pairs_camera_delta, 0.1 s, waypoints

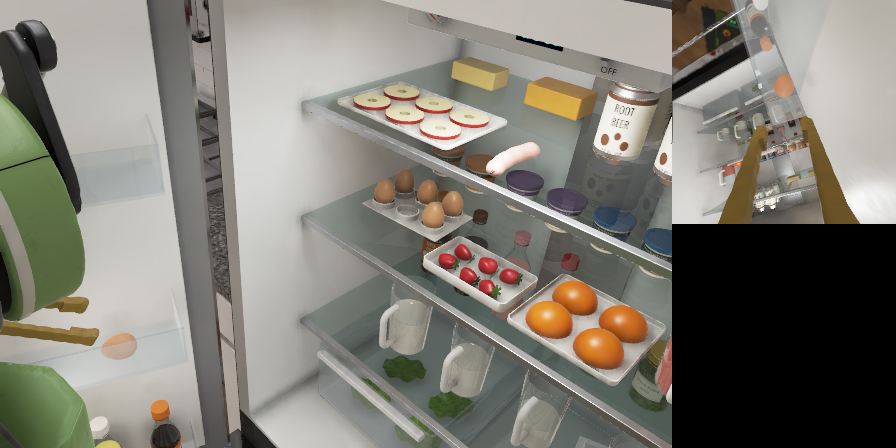R -378 143 864, 67 19 71, -50 -59 63, 51. Camera 719, 4 -84 -54

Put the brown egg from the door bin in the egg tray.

position x=-1 y=-3 z=+3 rotation rx=-1.1 ry=+0.4 rz=-0.2
